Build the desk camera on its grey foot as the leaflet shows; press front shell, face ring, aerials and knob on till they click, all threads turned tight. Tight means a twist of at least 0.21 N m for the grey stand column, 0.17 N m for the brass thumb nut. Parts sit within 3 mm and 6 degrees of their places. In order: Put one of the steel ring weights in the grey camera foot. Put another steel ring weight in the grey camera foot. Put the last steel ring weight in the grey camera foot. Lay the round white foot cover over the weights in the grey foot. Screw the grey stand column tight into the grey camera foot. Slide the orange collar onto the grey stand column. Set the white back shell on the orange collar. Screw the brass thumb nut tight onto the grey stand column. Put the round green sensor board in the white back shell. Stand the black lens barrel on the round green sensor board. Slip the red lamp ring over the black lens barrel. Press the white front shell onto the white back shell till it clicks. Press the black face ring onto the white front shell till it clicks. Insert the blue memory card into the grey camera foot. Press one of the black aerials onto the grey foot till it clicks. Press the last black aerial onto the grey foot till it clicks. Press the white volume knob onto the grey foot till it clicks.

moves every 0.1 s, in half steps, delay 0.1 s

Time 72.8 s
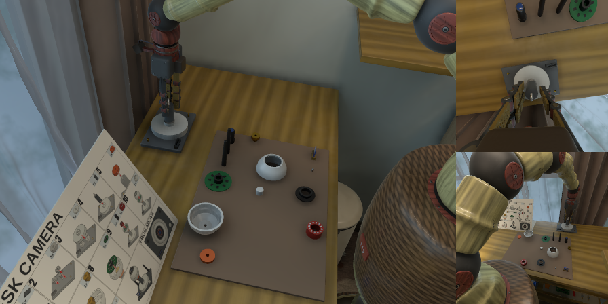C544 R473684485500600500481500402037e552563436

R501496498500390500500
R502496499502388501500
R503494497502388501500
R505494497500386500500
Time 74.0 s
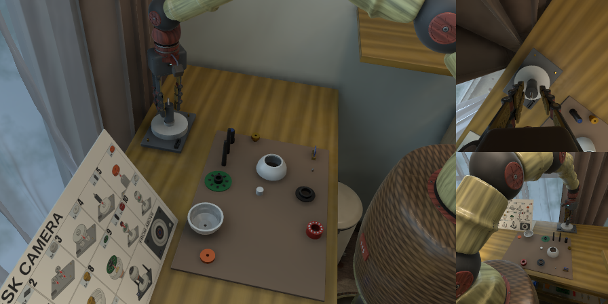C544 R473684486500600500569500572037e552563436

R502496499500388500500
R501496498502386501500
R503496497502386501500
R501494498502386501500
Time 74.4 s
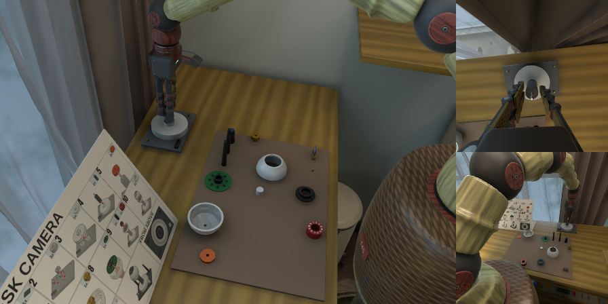C544 R473684486500600500494500600037e552563436

R502496499501386498500
R501496498501386498500
R501496496500386500500
R501494496501386502500
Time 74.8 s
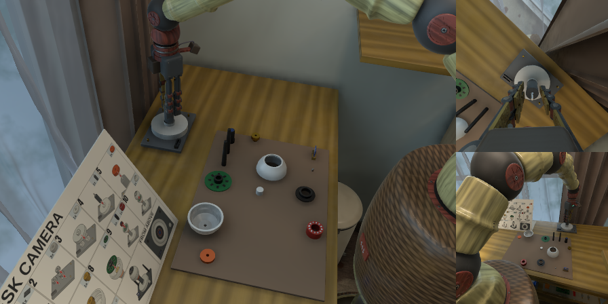C544 R473684486501600500429501570037e551564436

R503494497502388501500
R503496497502388501500
R502498499500386500500
R502496499500386500500
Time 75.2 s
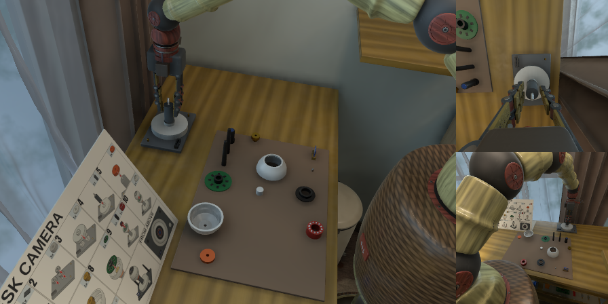C544 R473684485500600500400500496037e552563436

R502494499500386500500
R503494497502394501500
R503496497502432501500
R503496497500474500500
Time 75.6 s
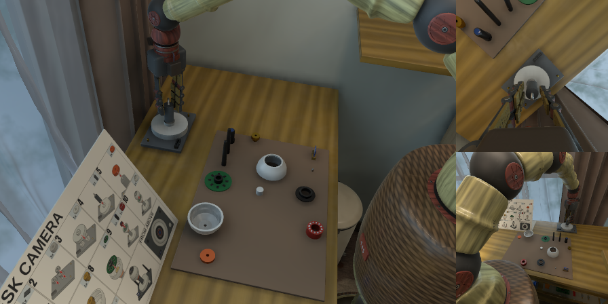C544 R473684486500600500426500432037e552563436

hold
hold
R501496498500502500487
hold
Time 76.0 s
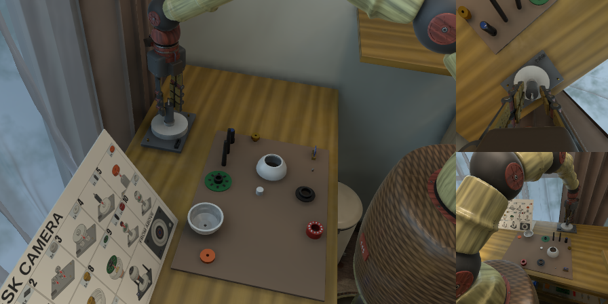C544 R473684486500600500428500431037e551563436

hold
hold
hold
hold
hold
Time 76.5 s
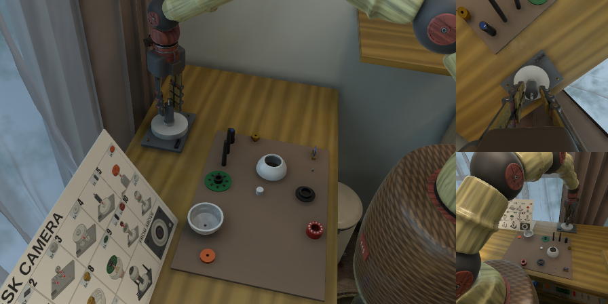C544 R473684486500600500427500431030e551564436

hold
R503496497500506500500
R503496497500544500500
R502496499500588500500
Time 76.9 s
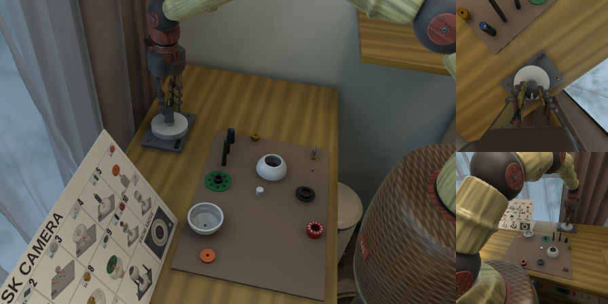C544 R473684486500600500419500441027e551563436

R502496499500610500500
R502496499500614500500
R502496499500614500500
R502496499500614500500
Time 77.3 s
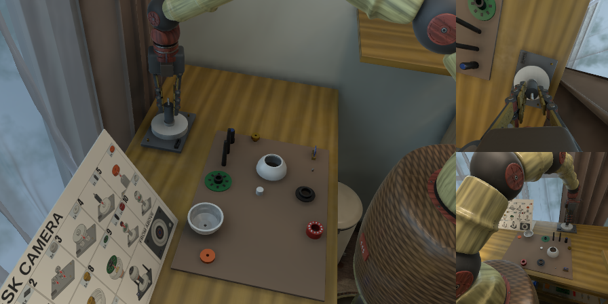C544 R473684486500600500400500508027e551564436

R502496499500614500500
R504496499499614502500
R504496499499614502500
R504496499500608500500
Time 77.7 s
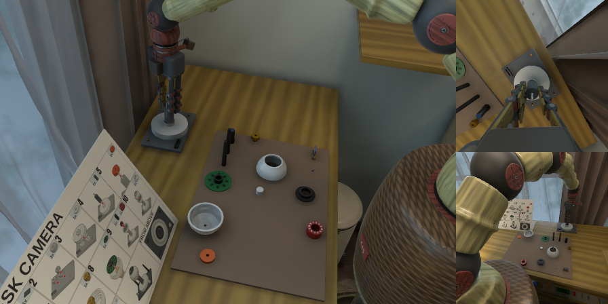C544 R473684486500600500438500579027e552563436

R505496497500582500500
R505496497500556500500
R505496497500542500500
R505496497498538499500
